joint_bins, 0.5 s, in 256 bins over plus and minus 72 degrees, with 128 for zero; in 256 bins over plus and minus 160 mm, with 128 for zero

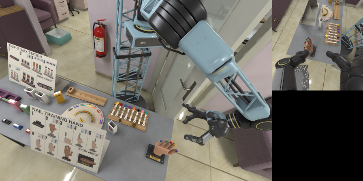R joints 23 73 58 89 108 -98 85, 693 16 330, -31 -53 -79, -88 48 2, 56, tips 0 -40 176, 30 123 159, 0 39 178, -30 125 157. Torso joints 800. Base. Camera 819 -395 884, -57 33 -76, 33 93 15

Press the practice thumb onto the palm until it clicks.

128 127 129 129 129 128 129 100 128 128 128 128 128 128 128 128 128 128 128 128 128 128 128 128
